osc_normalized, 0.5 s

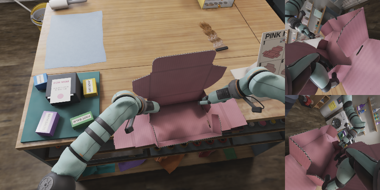R 562 -98 964, 31 -1 -95, -2 100 -2, 31, tips 13 9 91, 13 69 91, 5 37 63. L 584 123 907, 36 1 -93, -7 100 -1, 0, tips 14 -28 90, 17 -39 90, 5 -38 53. Base. Camera 223 208 1606, 53 -8 -84, -13 -99 1

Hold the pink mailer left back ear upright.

[0.188, -0.056, -0.292, -0.004, -0.269, 0.012, 0.24, 0.000, 0.000, 0.000, 0.000, 0.000, 0.000, 0.000, 0.000, 0.000, 0.000, 0.000, 0.000, 0.000, 0.000, 0.000, 1.00, 0.000, 0.000, 0.000, 0.000, 0.000, 0.000, 0.000, 0.000, 0.000, 0.000, 0.000, 0.000]
